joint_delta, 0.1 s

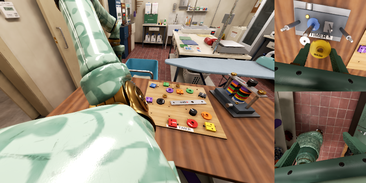R joints 115 60 -95 114 -118 116 -165, 444 -281 175, 0 0 -100, 0 -100 0, 110. L joints 39 140 -86 79 -63 85 -30, 31 717 198, -7 -7 -99, 90 -43 -4, 51. Torso joints 287. Base. Head 83 38. Camera 97 86 475, 9 78 -62, 99 -12 0

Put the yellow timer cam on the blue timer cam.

R500499499498499500499500 L550481459425516482486496 B500500500 E500500
